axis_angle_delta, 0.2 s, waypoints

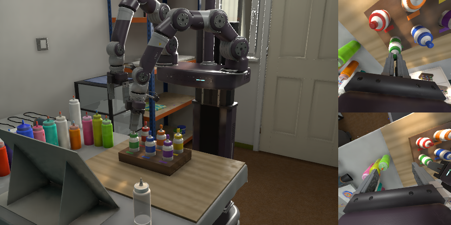R 384 -229 247, -1 0 -100, 12 99 0, 92. L 455 -83 157, 15 -11 -98, 57 82 0, 11. Base. Camera 1358 728 597, -78 -54 -30, -57 82 -1

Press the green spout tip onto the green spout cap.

right position: 0.0 0.0 0.0
left position: -0.1 0.1 -0.1; gripper: 2.6
base: 0.0 0.0 0.0
